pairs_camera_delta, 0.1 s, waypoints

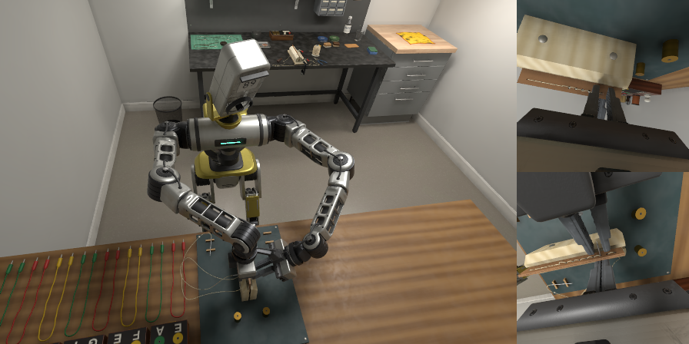R -46 312 873, -6 69 72, 18 72 -67, 1. L -9 312 883, -84 47 27, 18 72 -67, 14. Base. Camera 1808, 7 -69 -72

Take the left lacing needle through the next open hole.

R: position x=+0 y=+0 z=+0 rotation rx=-0.4 ry=-0.2 rz=+0.2 grip=-1 | L: position x=+1 y=-1 z=+0 rotation rx=-0.2 ry=+0.1 rz=+0.0 grip=-14 | base forward=+0 left=+0 turn_left=+0.0
